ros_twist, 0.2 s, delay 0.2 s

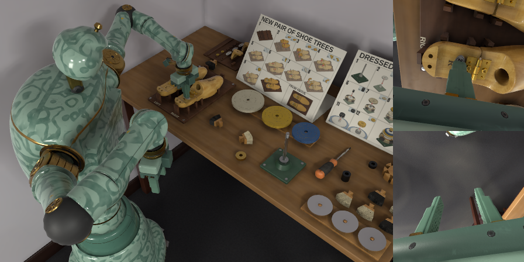R 338 -186 1120, -1 0 -100, 7 100 0, 53. L 311 409 926, 0 0 -100, 63 77 0, 0. Base. Camera 581 -839 1982, -13 70 -71, 99 13 -6

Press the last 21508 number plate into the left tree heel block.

right_twist: {linear: {x: 0.000, y: 0.000, z: 0.000}, angular: {x: 0.00, y: 0.00, z: 0.00}}
right_gripper: {position: 0.053}
left_twist: {linear: {x: 0.010, y: 0.052, z: 0.072}, angular: {x: 0.01, y: 0.01, z: 0.29}}
left_gripper: {position: 0.015}
cmd_vel: {linear: {x: 0.000, y: 0.000}, angular: {z: 0.00}}
